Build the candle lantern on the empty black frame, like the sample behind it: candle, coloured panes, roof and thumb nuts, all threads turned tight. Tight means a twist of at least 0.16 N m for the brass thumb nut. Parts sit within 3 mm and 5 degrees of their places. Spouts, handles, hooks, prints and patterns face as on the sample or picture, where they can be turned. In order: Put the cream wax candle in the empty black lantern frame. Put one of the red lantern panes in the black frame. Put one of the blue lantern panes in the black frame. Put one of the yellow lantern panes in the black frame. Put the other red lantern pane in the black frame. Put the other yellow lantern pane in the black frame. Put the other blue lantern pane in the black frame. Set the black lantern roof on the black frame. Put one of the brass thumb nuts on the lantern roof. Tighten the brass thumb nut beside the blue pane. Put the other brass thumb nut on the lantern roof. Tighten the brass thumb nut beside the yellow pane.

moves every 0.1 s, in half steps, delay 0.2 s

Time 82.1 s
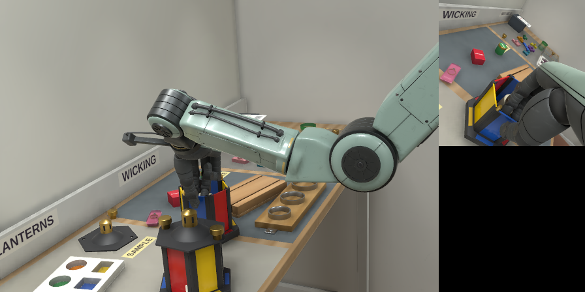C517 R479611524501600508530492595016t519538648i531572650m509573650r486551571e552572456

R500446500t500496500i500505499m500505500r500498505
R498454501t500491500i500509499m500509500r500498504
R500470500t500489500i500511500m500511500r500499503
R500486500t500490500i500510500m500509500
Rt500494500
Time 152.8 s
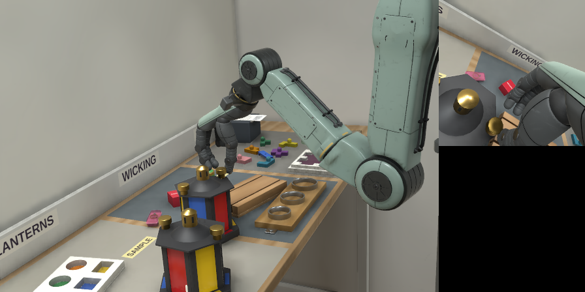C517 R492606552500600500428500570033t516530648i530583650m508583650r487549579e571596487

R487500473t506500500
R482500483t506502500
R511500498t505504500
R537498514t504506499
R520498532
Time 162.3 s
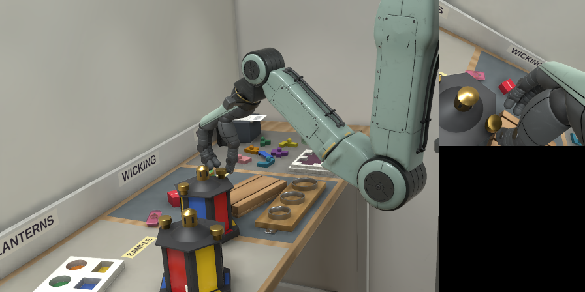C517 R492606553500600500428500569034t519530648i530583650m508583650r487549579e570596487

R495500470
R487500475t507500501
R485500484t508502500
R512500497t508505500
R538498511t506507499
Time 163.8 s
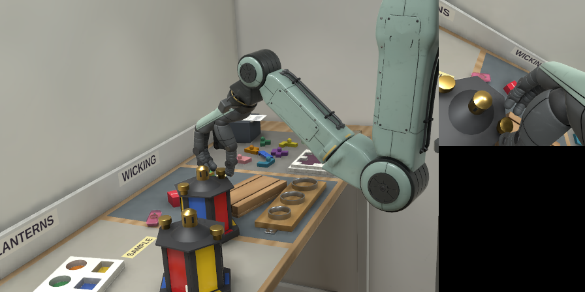C517 R490606547500600500428500569039t516524649i530583650m508583650r487549579e572596485

R519498530t504506500
R487504539t499501500
R477504517t497499500
R486502485t497500499
R493500471t500501500
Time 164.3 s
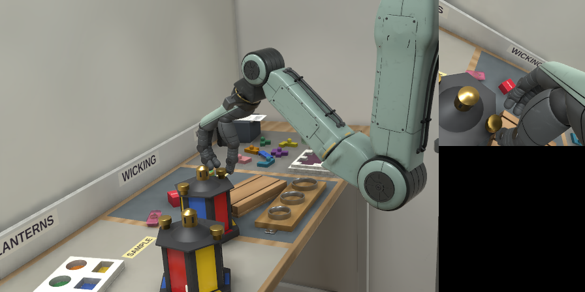C517 R492606553500600500428500569035t519529649i530583650m508583650r487549579e570596487

R495500470
R488500477t507501500
R485500484t508503500
R511498495t509505500
R537498510t508508499
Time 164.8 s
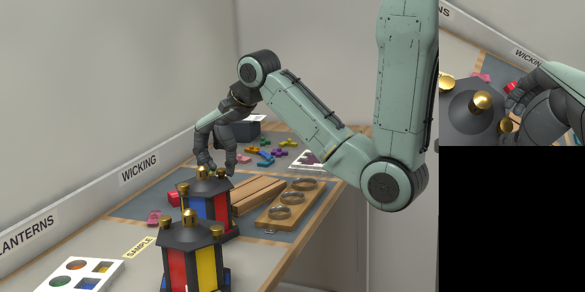C517 R490606547500600500428500569039t516524649i530583650m508583650r487549579e572596486

R518498529t504507499
R487502539t499502500
R480504517t497499500
R486502485t497500500
R493500471
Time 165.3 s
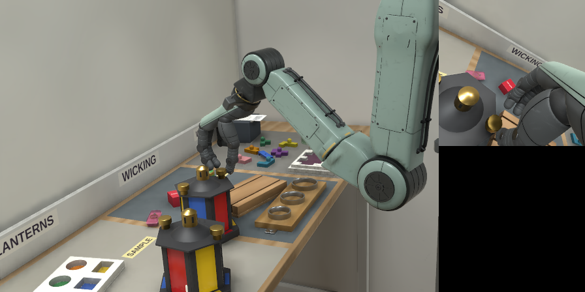C517 R492606553500600500428500569034t520529649i530583650m508583650r487549579e570596487

R495500470
R487500475t507501500
R482500483t509502500
R498500485t509505500
R516500488t508508500
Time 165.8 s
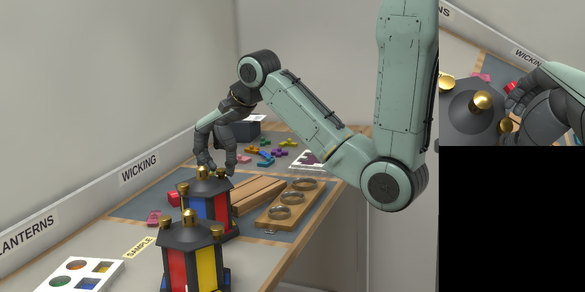C517 R490606547500600500428500569039t516524649i530583650m508583650r487549579e572596486

R519500493t504507499
R510500496t499502500
Rt497499500
Rt496498500
hold
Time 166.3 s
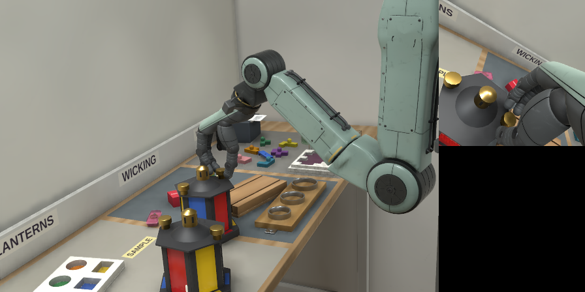C517 R493606545500600500428500569032t522531649i530583650m508583650r487549579e574596483

hold
R512498519
R518498536
R501500539
R480502532
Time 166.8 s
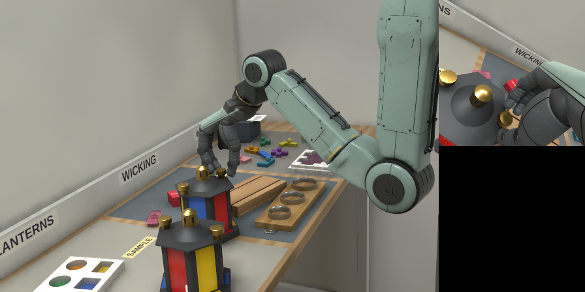C517 R495605550500600500428500570033t520530649i530583650m508583650r487549579e573596484

R480502506
R490502480
R496500472
R493500471t505499501
R487500475t508500501
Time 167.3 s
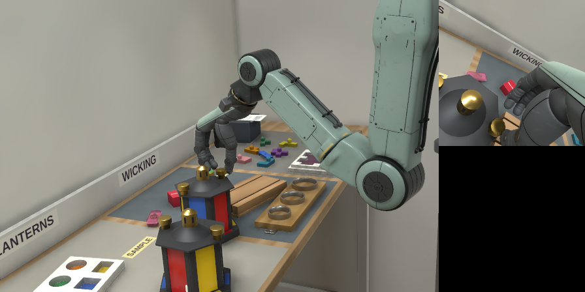C517 R492606550500600500428500569034t513530648i530583650m508583650r487549579e571596486

R485500484t509502500
R512498497t509505500
R536498513t506507499
R519500530t503506499
R487502539t498501500
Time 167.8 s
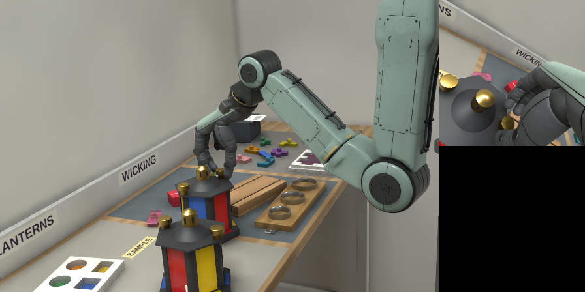C517 R494606548500600500428500569034t523529649i530583650m508583650r487549579e574596484

R477502517t496499500
R486502485t497501500
R493500471
R493500471
R488500477t507502500
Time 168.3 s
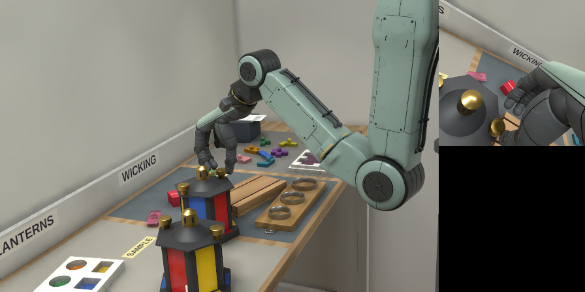C517 R491606550500600500428500569035t513529648i530583650m508583650r487549579e571596486

R485500484t508504500
R511498495t509506500
R535498511t508508499
R518500529t504507499
R487502539t500502499
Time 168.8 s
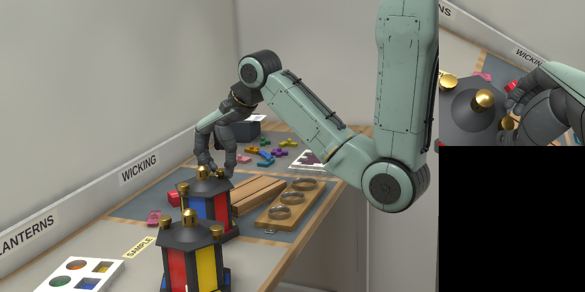C517 R494606548500600500428500569033t522530649i530583650m508583650r487549579e574596484

R479502516t497499500
R486502485
R492500472t500501500
R493500471
R487500475t508501501
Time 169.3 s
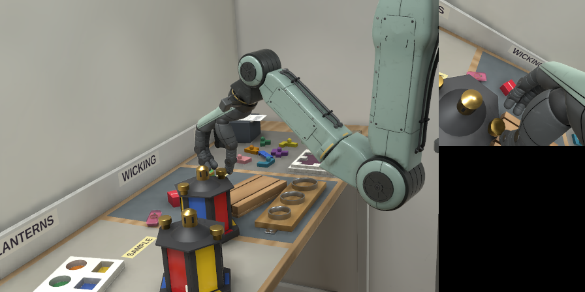C517 R491606550500600500428500569034t513529648i530583650m508583650r487549579e571596486

R483500480t509503500
R498502485t510506500
R517502489
R517500494t503507499
Rt499502500
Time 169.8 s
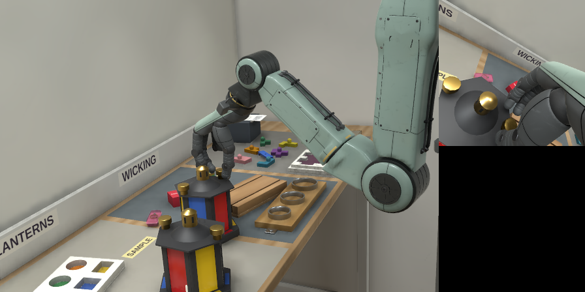C517 R491606546500600500428500569034t523530649i530583650m508583650r487549579e574596484

Rt497499500
Rt496497500
R500500500
hold
hold
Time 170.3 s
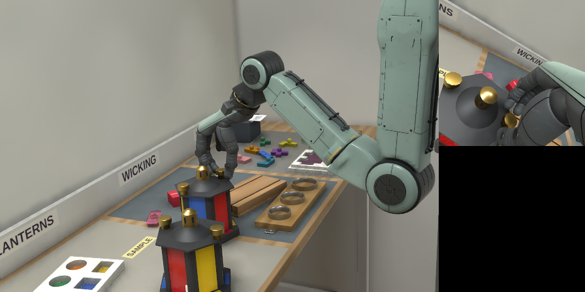C517 R492606545500600500428500570034t520530649i530583650m508583650r487549579e574596484

hold
R511498517
R518496536
R502498541
R480502532
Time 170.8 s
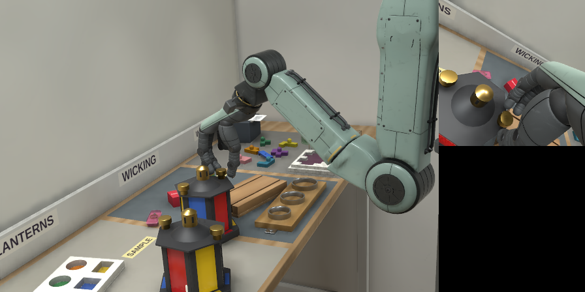C517 R495605549500600500428500570034t520529649i530583650m508583650r487549579e574596484

R480502506
R490502480
R496500472
R493500471t505499501
R487500475t508500501
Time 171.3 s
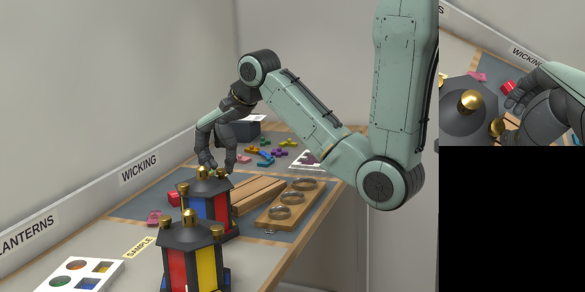C517 R492606550500600500428500569035t513529648i530583650m508583650r487549579e571596486

R484500482t509503500
R505498490t508505500
R527498497t505507499
R524500516t502505499
R505502530t498501500
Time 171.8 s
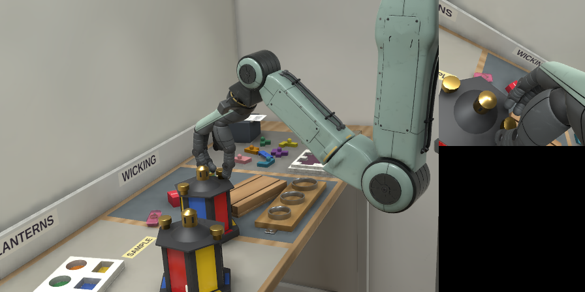C517 R492606546500600500428500569034t523529649i530583650m508583650r487549579e574596484

R488502519t496499500
R482502497
R485500488
R491500486t502504500
R500500481t505504500
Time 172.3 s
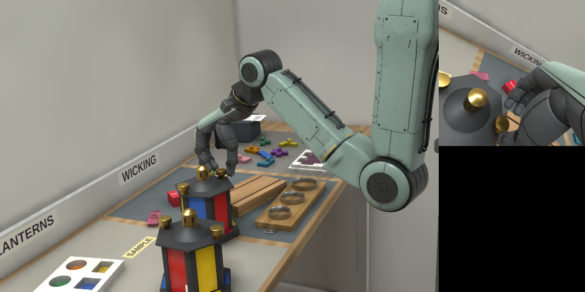C517 R492606549500600500428500569037t515526649i530583650m508583650r487549579e572596486

R508500479t505505500
R508500486t504505499
Rt501501500
Rt500499500
hold
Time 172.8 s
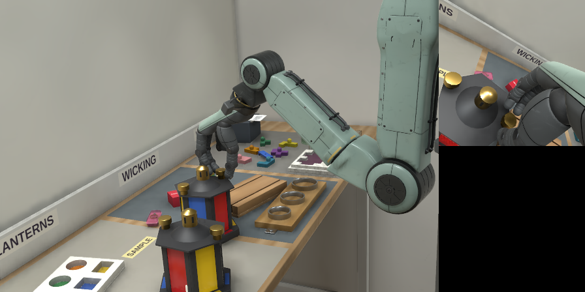C517 R493606545500600500428500570032t520532648i530583650m508583650r487549579e574596483

hold
R500500500500480500500t499501500i500497500m500499500
R500500500500458500500t500502500
R500500500498450501500t500509498i500495499m500496499r500500498
R500500500498450501500t500502500m500498500r500500501
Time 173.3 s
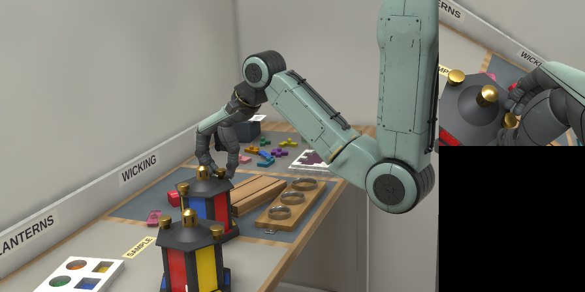C517 R492606545500600500418500557031t520531649i530581650m508582650r487549579e574596484

R500498500500452500500t500503501i500495500m500496501r500500501
R498498501500454500500t499497501m500496501
R499500503500472500500i500496500m500495500
Ri500495500m500494500
R502500499i500495500m500494500
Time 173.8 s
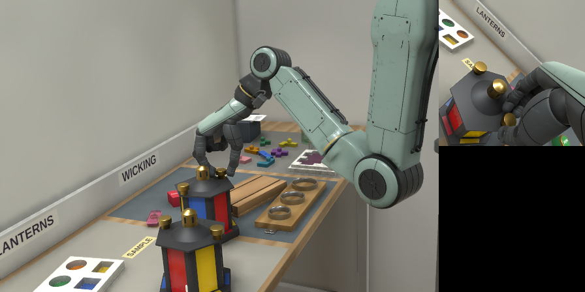C517 R492606546500600500402500520023t519532649i530574650m508576650r487549580e570595489

Ri500495500m500494500
Ri500500499m500494500
R500502500500502500500t501510498i499495498m500496498r500500499
R502504499500514500500t502523494i498489496m499491495r500500496
R503506498500530500500t504534488i497483494m499485491
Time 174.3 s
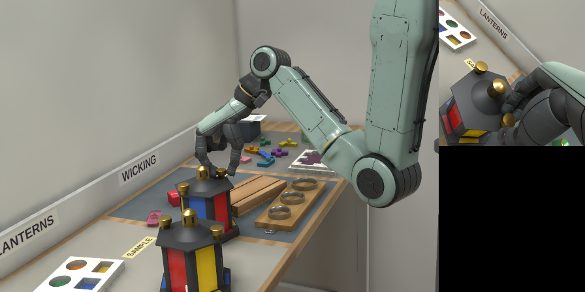C517 R492606546500600500402500520018t519533649i531571650m508569651r487549580e570595489

R502504499500546500500t505536486i497482493m499483491r500500496
R499504498499556498500t506536486i497481493m498482491r500500497
R499504498499562498500r500500497
R501504497500564500500r500500497
R499504498500562500500i496482492m501486492r500501497
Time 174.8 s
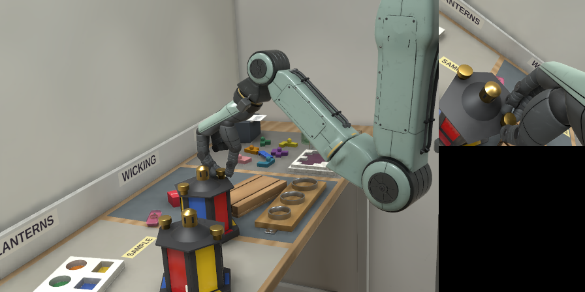C517 R492606545500600499420500560012t516537648i531569650m506567649r487549574e574596484

R499504498500562500500
R499504498502564499500t510535486i495481492r500501497
R499504498502564499500
R497504499499562498500
R498504501499562498500t512534486m500483492r500501498
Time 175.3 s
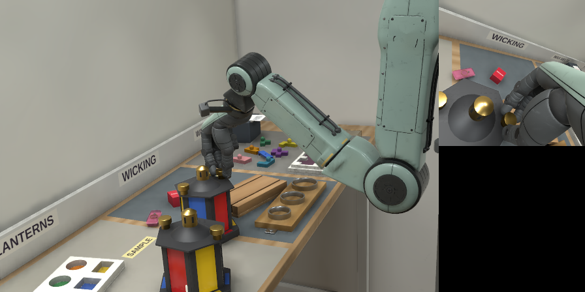C517 R493606545499600500468499595012t514538648i531569650m507569649r487550569e571596485

R500504500499564498500
R499504498500560500500
R499504498500538500500t515535486r500501500
R499502498499514498500
Rt518535486
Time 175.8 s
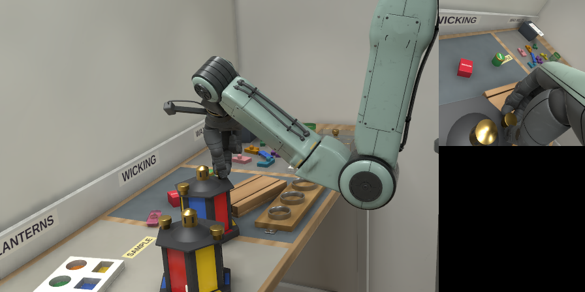C517 R493606546499600501518499598012t511538647i530568649m507569649r487551567e560595488

hold
Rt515526492i497485494m500487494
Rt505509498i499495498m500495498
Rt499500500i500501500m499500500
Rt500499500m499500500
Ri500501500m500501500
Rt501499500
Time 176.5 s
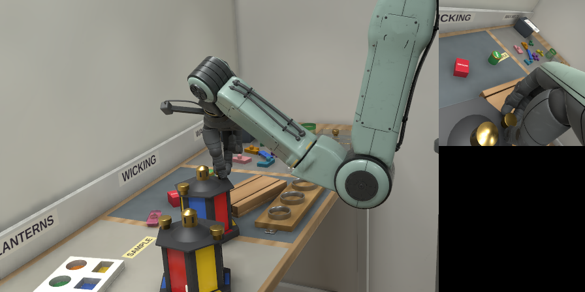C517 R493606546500600500519500598015t510536647i531570650m507571650r487552568e560594489

R499502498t501497500i499502500m500502500
Rt504494500i499508499m500508499r500499503
Rt506495500i499510499m501509499r500499506
Rt506499501i500508500r500499506
Rt504501501i501502501m501502501r500499506
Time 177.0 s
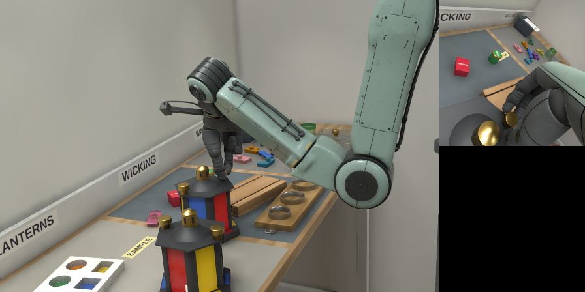C517 R492607545500600500519500598028t514531647i530578649m507579649r487551571e559594489

Rt505502502m500499501r500498505
Rr500498505
Rt505501501i500499500m500499500
Rt506501500
R498502501500498500500
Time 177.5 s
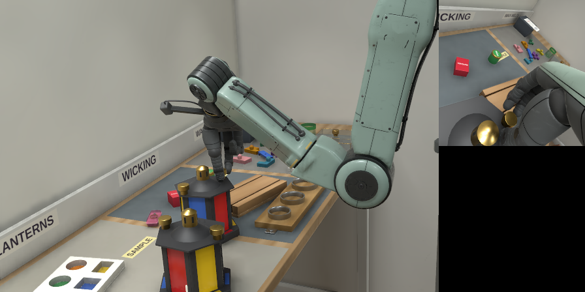C517 R493606545500600500519500598028t517532649i531580650m508580650r487548579e559594489

R498502501500488500500t506500500
R498500501500476500500
R497498499501470502500t505499500
R499498498501466502500
R500500500500456500500t502499500
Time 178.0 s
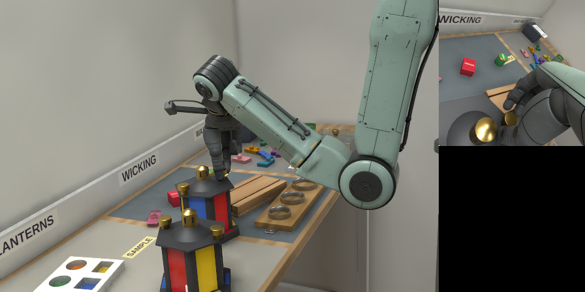C517 R492606545500600500503500600027t522534649i531580650m508580650r487548579e563595488

R500500500500444500500t498499500
R500500500501440502500t496500500
R501500502501440502500t496502500i500498500m500498500
R503500501501438502500t498505500i500495500m500494500
R500498500501442502500t499505500i500495500
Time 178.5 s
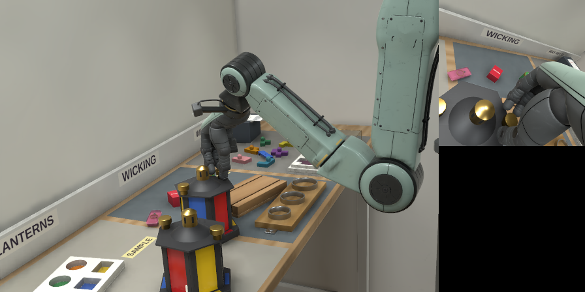C517 R492606545500600500453500588027t520533649i531579650m508580650r487548579e572596484

R500498500501466502500t500501500i500495500m500494500
Rt500499500i500495500m500494500
Ri500495500m500494500
Ri500494500m500500499
Ri500494500
